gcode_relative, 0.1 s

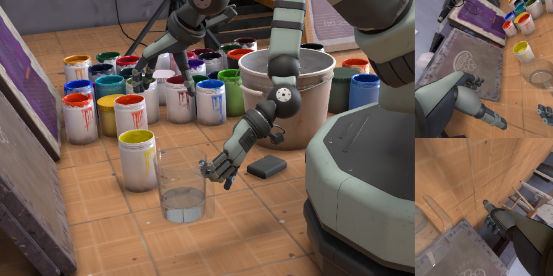R 451 116 182, 90 15 -41, -29 91 -29, 0, tips 54 81 67, 20 68 88, 4 71 93, -11 66 89. L 479 195 365, 0 0 -100, -100 0 0, 81, tips 13 10 103, 18 -89 104, 3 -89 105, -11 -90 102. Camera -35 1045 710, 42 -81 -41, -90 -44 -4

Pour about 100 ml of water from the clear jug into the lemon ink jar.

M2
